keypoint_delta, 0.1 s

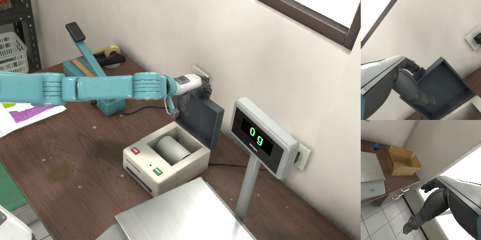R -192 589 328, 0 100 0, 89 0 -46, 96, tips 15 -12 123, 21 106 124, 4 106 125. L 111 794 986, 33 90 30, -66 45 -60, 74, tips 15 -2 124, 21 -91 126, 4 -91 125. Camera 1016, 5 66 75, 100 -8 0

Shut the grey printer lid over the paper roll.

R500500500 L488507489496499497492509493t500501500m500500500
